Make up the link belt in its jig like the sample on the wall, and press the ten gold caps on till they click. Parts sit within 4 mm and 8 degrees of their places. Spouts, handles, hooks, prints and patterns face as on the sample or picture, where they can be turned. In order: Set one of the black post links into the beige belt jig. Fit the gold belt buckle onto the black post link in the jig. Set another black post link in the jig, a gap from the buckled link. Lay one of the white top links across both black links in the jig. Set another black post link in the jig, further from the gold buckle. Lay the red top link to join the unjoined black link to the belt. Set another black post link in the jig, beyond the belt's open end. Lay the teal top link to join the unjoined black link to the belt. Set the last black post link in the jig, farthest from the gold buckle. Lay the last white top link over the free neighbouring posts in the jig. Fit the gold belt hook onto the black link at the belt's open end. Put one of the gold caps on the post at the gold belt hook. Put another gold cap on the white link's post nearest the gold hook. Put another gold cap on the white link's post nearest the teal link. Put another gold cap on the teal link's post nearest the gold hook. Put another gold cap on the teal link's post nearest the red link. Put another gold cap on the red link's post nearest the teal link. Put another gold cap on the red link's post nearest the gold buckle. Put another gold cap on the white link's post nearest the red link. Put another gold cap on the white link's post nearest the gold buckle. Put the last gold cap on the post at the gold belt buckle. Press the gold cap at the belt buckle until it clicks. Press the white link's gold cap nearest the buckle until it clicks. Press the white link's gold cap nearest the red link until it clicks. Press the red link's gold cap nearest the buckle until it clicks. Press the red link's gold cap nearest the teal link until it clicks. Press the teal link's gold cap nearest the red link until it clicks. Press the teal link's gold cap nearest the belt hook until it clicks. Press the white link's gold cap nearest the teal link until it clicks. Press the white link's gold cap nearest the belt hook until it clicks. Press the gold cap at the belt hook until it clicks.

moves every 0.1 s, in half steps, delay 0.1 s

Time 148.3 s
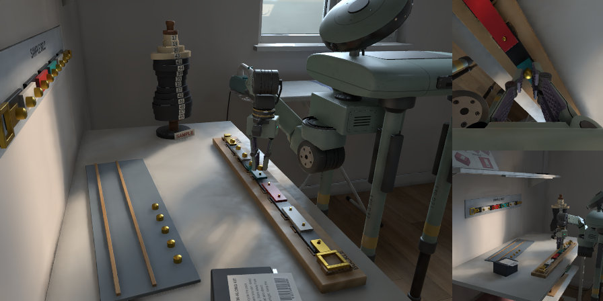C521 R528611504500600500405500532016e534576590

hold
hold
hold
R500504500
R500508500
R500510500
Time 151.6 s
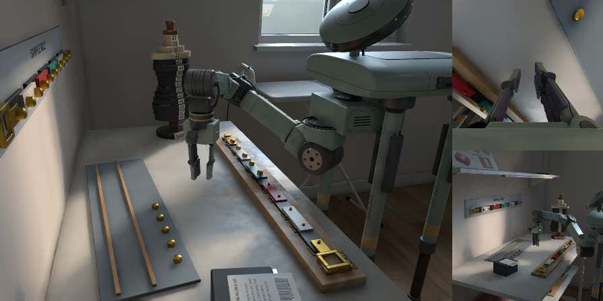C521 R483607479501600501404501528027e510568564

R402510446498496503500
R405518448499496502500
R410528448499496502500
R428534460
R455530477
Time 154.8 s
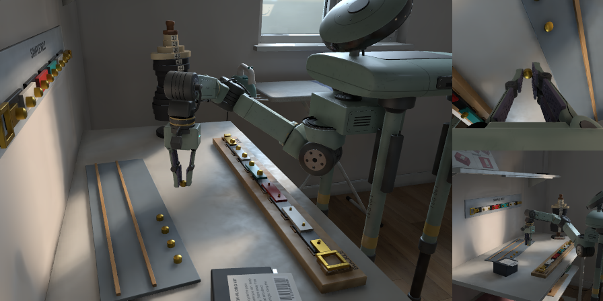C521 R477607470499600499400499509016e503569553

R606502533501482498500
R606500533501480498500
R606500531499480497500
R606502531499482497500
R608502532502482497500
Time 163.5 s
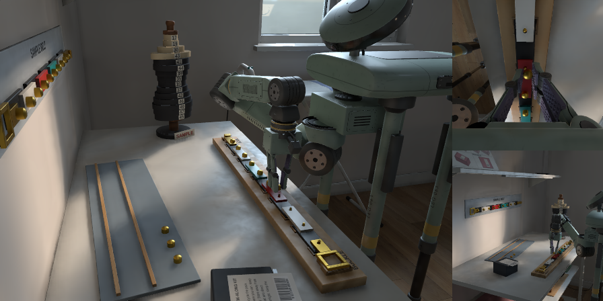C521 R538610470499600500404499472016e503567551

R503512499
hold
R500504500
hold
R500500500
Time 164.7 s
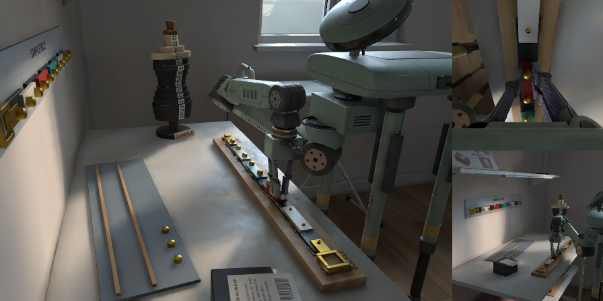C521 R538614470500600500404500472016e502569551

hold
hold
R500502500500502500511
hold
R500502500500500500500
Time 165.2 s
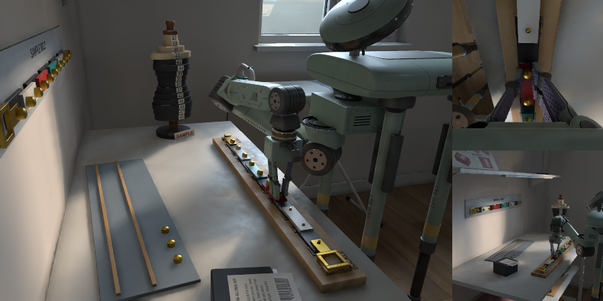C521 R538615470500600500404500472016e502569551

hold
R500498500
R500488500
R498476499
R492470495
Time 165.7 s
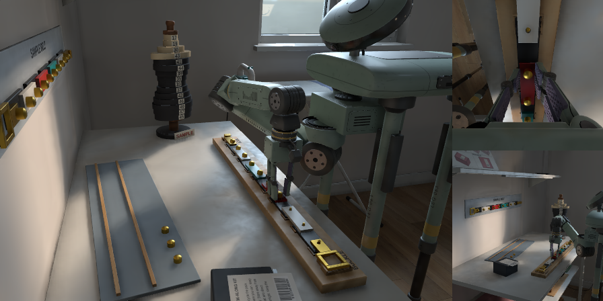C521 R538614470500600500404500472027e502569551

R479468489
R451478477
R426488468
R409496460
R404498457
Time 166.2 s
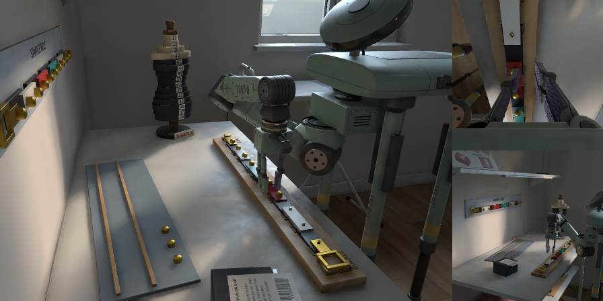C521 R529608465501600500404500472027e501568548

R401500455
R403500456
R403500456
R401502455
R403502456
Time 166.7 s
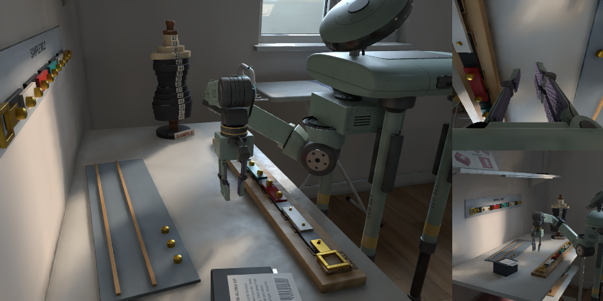C521 R504607454501600500404501472027e497571540

R400502456
R400506456
R403514456
R409524457
R420530462
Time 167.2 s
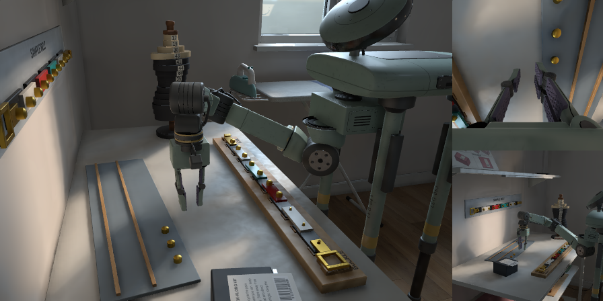C521 R479609442501600500404501473027e493574527

R443532474
R469526485
R487514494
R497506498
hold
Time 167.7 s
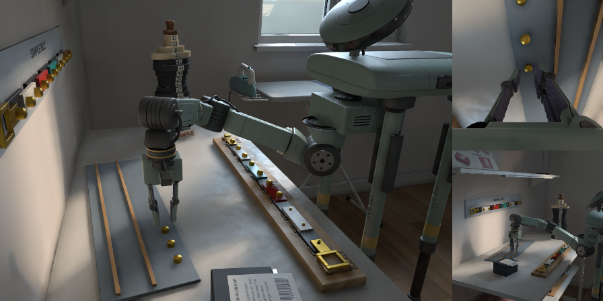C521 R466615437501600500404501473027e491578520

hold
R500516500
R498532499
R498536499
R500524500
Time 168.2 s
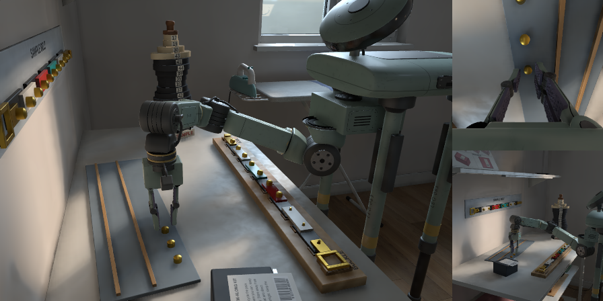C521 R466619436500600500404500472027e490579521

R502512501
hold
hold
R500500500500500500487
hold
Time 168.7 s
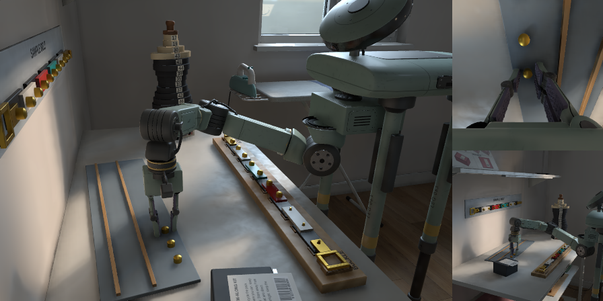C521 R466622437500600500404500472027e490581522

hold
hold
hold
hold
R500478500
R503454499
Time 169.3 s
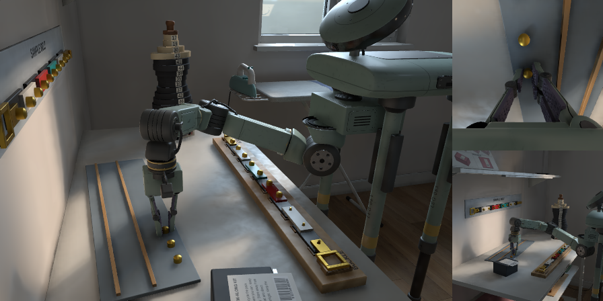C521 R466622437500600500404500472017e490581522

R513436501
R527438505
R554454512
R581472518
R599490519
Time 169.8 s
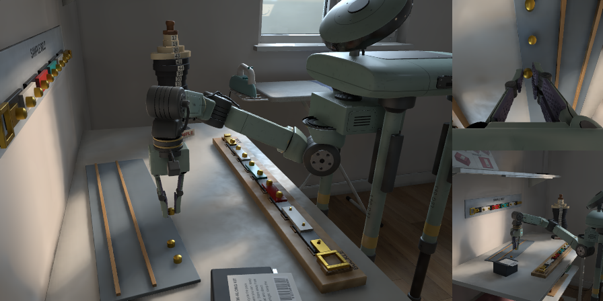C521 R472609438500600500404500472017e492574522

R605498521
R605500521
R604500522
R604502522
R605502521
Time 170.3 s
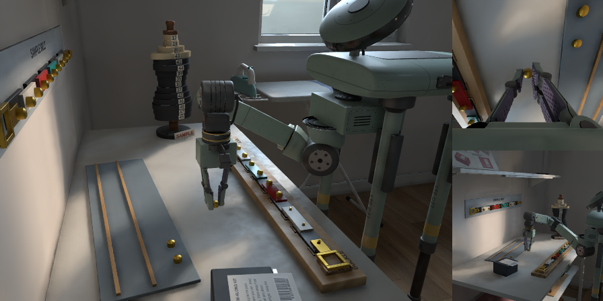C521 R498607443499600500404499473017e495570530

R607500522
R607500522
R607500522
R607502522e499498483
R597506518e487514471
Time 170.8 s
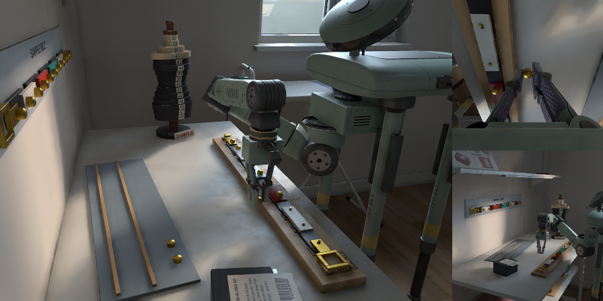C521 R525607449499600500404499472017e498565533

R584510517e489512472
R555514511e498500485
R527514505
R511516502
R503512499
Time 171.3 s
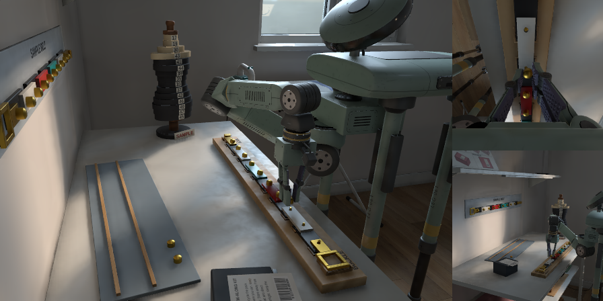C521 R543610453499600500404499473017e497566528

R500508500
hold
R500500500
hold
hold
R500504500
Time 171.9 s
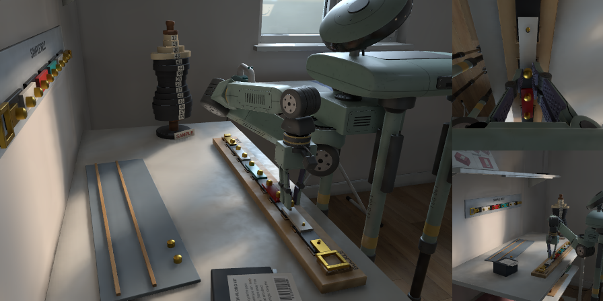C521 R543612453500600500404500472017e496566528

R501508498
R501510498
R500510500
R500510500
R500510500
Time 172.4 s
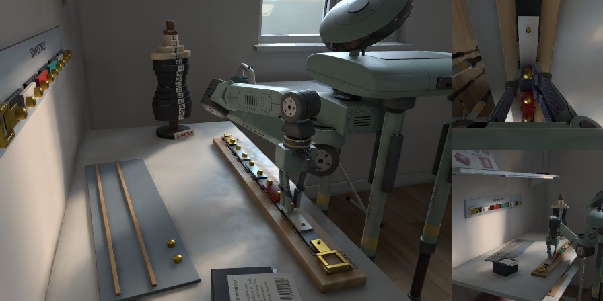C521 R543614452500600500404500472017e496567528

hold
hold
hold
R500500500500500500510
hold
hold
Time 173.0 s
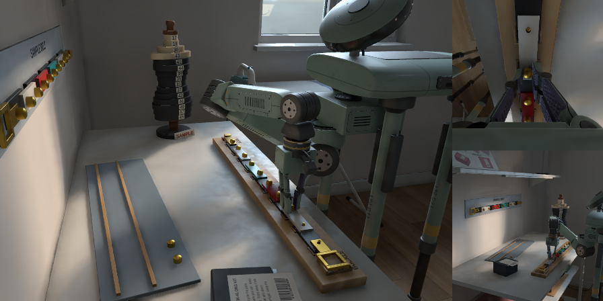C521 R543615452500600500404500472018e496567528

hold
hold
R500490500
R498478499
R490470496
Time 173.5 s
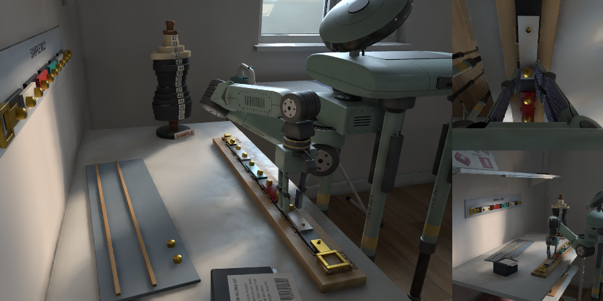C521 R543613452500600500404500472027e496567528

R478470491
R451478481
R426486471
R409494464
R404500461
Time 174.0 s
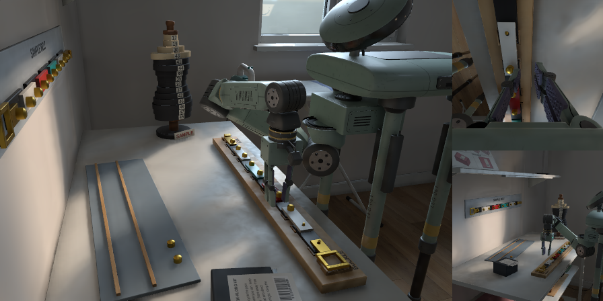C521 R532607448501600500404501472027e496567528

R402502460
R405500460
R404500461
R404502461
R402502460
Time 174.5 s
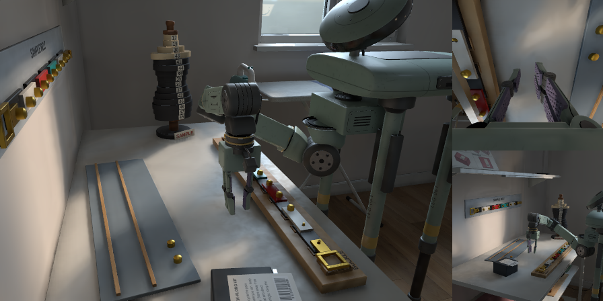C521 R507607438501600500404501472027e493572524

R401502459
R405506460
R404514461
R410524463
R420530466
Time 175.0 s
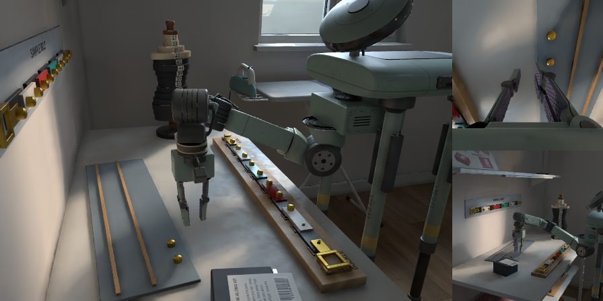C521 R482609427501600500404501473027e492575514

R445530478
R470526488
R487516494
hold
hold
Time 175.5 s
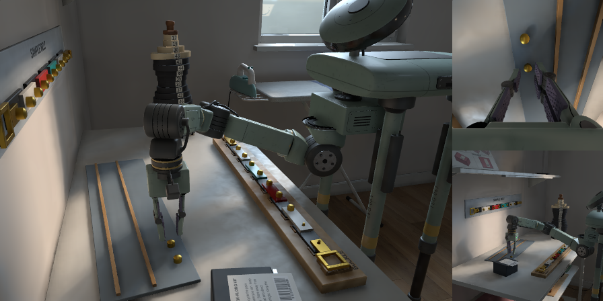C521 R472615423500600500404500472027e491579508

hold
R501516498
R499532497
R498536499
R500526500
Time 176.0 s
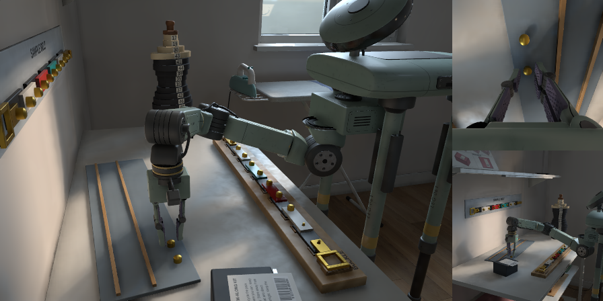C521 R472619423500600500404500472027e490580508

hold
hold
R500500500
R500500500500500500488
hold
hold
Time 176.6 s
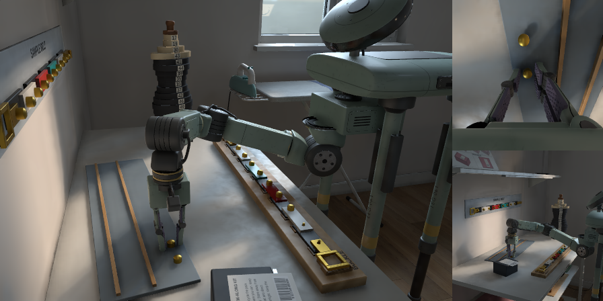C521 R472622423500600500404500472025e490582509

hold
hold
hold
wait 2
R500478500
R503454499
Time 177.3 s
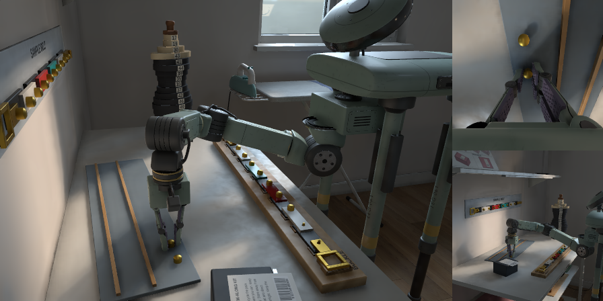C521 R472622423500600500404500472016e490582509

R513436501
R527436503
R554454508
R580474512
R596490515e501494522
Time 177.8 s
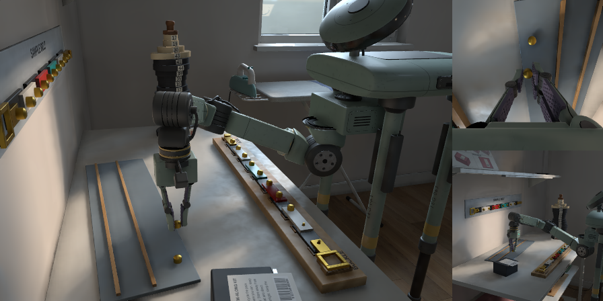C521 R478608424500600500404500472016e492575509

R603496517
R604500518
R603502517
R604502515
R604502515
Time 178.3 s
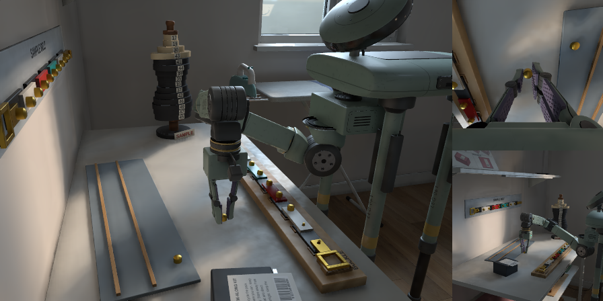C521 R504607428499600500404499472016e493572514

R605500516
R605500516
R608500516
R604502515
R593504513e505492473
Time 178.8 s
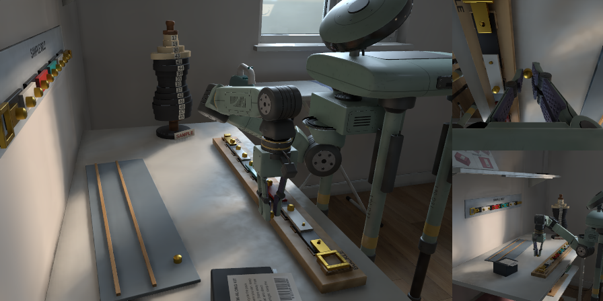C521 R531607432499600500404499472016e495567513

R582510511e497514460
R554514508e492522467
R527516505
R511514502
R503512499
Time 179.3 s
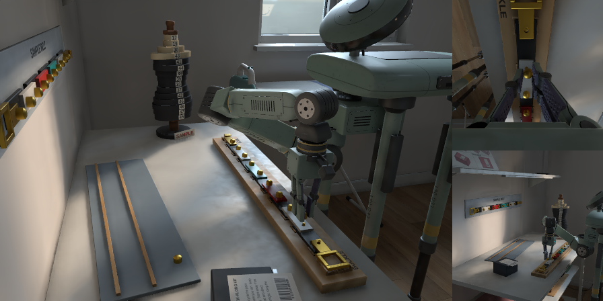C521 R548610435499600500404499472016e495568506

R500508500
hold
hold
hold
R500504500
R500508500
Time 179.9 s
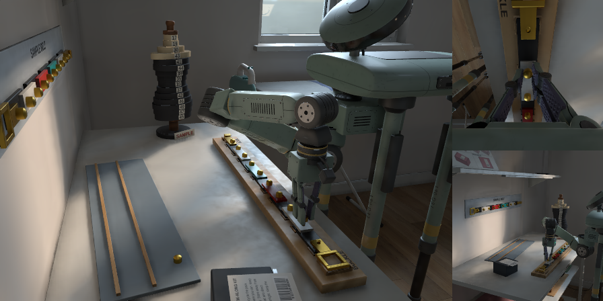C521 R548611435500600500404500472016e495569506

R500510500
R500512500
R500512500
R500510500
R500508500
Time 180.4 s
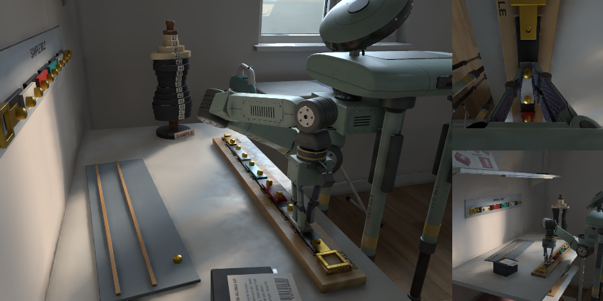C521 R548614435500600500404500472016e495569506

hold
hold
R500500500500498500511
hold
R500500500500500500500
hold
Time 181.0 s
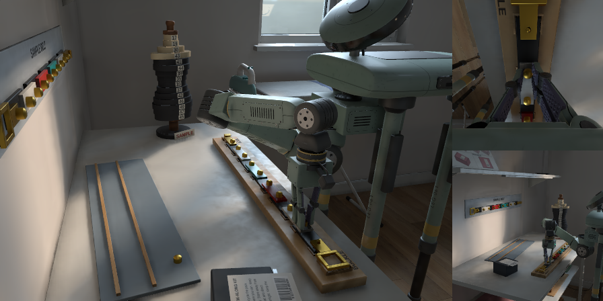C521 R548614435500600500404500472016e495570506

hold
hold
hold
hold
R500494500
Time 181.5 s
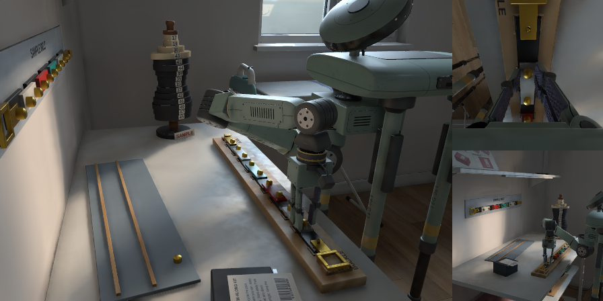C521 R548615435500600500404500472027e495570506

R500484500
R495474497
R483470494
R457474485
R429482474
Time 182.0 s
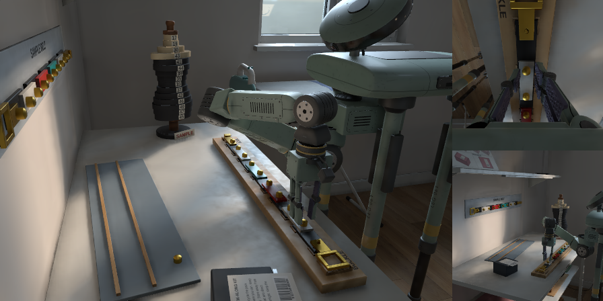C521 R547610435500600500404500472027e495568506

R404492466
R394498462
R388500461
R386500460
R386502460
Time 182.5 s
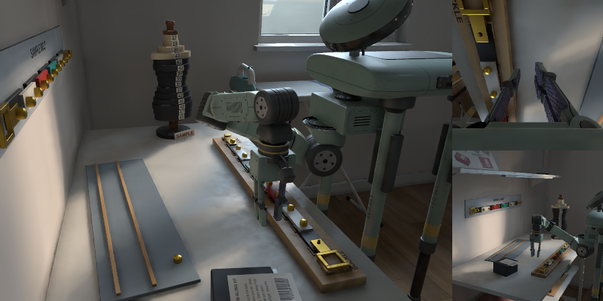C521 R524607426501600500404501472027e493572507

R391502460
R389504459
R388510461
R391520460
R402528465
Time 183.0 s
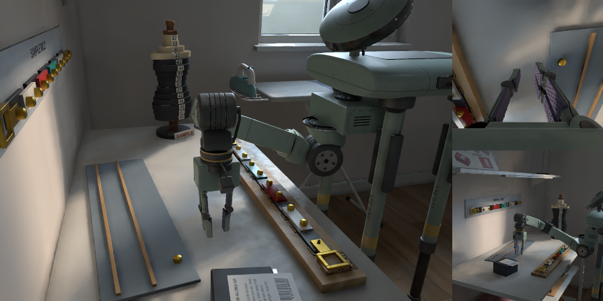C521 R494608416501600500404501472027e493576501

R422530470
R451530481
R478520491
hold
hold
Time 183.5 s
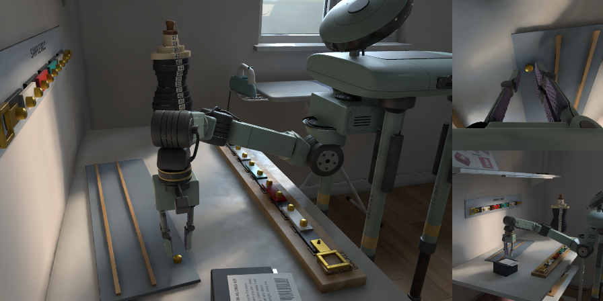C521 R477615410501600500404501472027e493580495

R501500498
hold
hold
R500516500
R498532499
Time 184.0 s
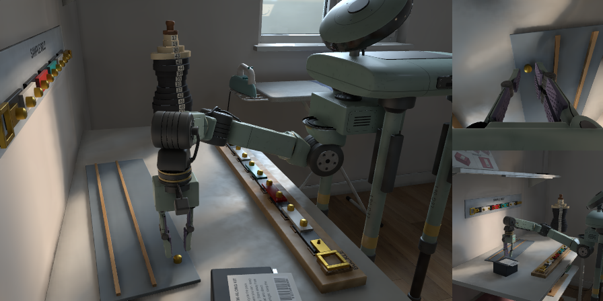C521 R477615409500600500404500472027e493580495

R498534499
R501526498
R500512500
hold
R500500500
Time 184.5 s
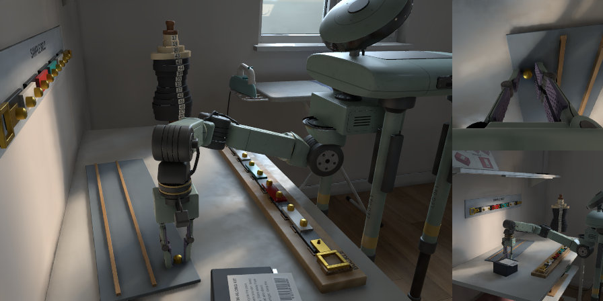C521 R477622409500600500404500472027e492583496

R500500500500500500487
hold
R500502500
hold
hold
hold
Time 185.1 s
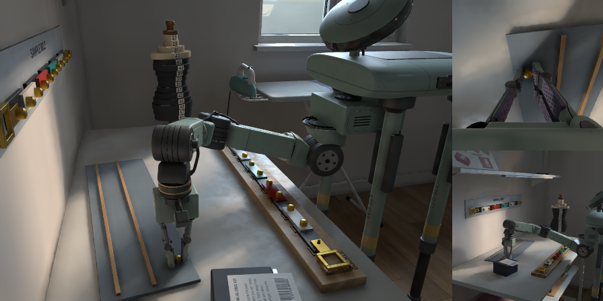C521 R477622409500600500404500472016e492583496

R500478500
R503454499
R513436501
R528438504
R553454505e505484503
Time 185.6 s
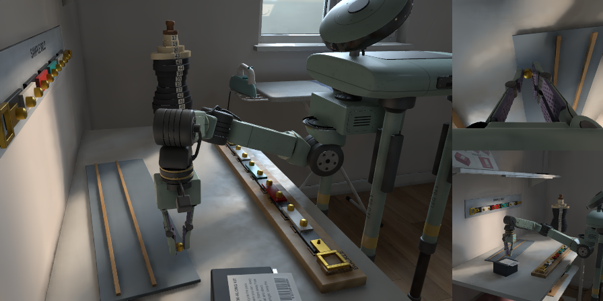C521 R479612409500600500404500472016e493579495

R580472508e501490510
R595490510
R601496511
R601500511
R601500511
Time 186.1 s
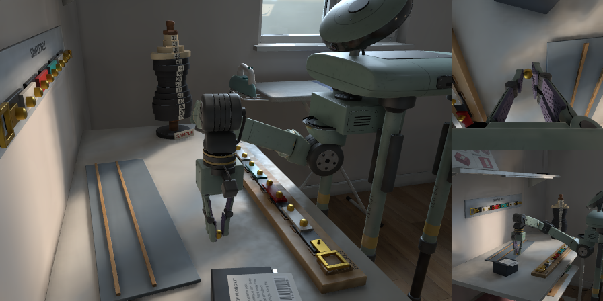C521 R501607412499600500404499472016e494575497

R604500511
R602502510
R604502511
R606500512
R604500511
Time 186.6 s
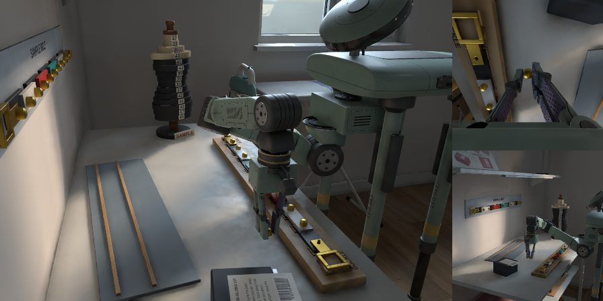C521 R527607415499600500404499472016e495572496

R602500510
R595504510
R580508508
R553514505
R527516503
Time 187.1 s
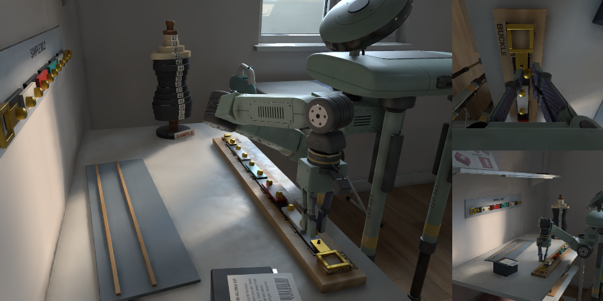C521 R551608417499600500404499472016e500567490

R509516501
R503512499
R498506499
hold
hold
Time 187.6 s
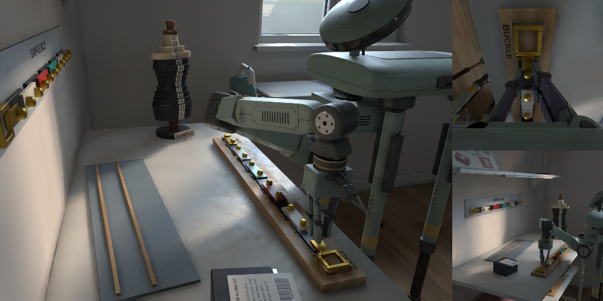C521 R553611418500600500404500472016e500568488

R500500500
hold
R500504500
R500508500
R502512501
R502512501
R500510500
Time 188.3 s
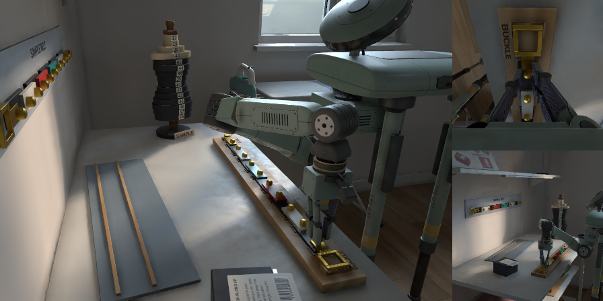C521 R553613418500600500404500472016e500568488

R500510500e497510498
Re497510498
R500502500
hold
hold
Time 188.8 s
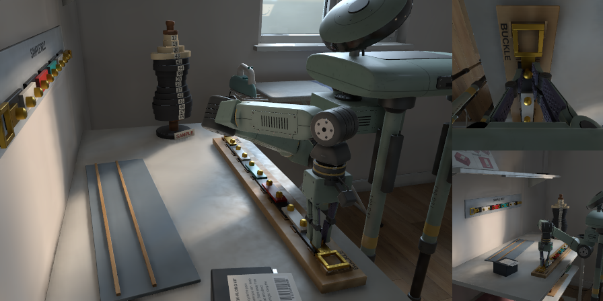C521 R553614418500600500404500472016e499570488

R500502500500500500508
hold
hold
hold
R500492500
R500482500
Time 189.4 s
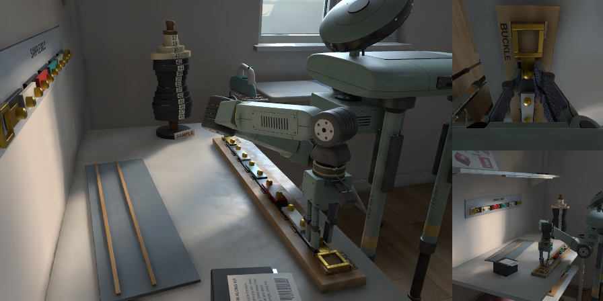C521 R553615418500600500404500472024e499570488

R500478500
R500482500
R498488499
hold
hold
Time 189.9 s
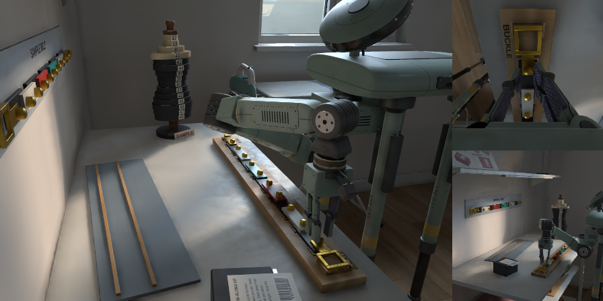C521 R553611418500600500404500472024e500568488

hold
R500502500500500500476
hold
R500500500
hold
hold
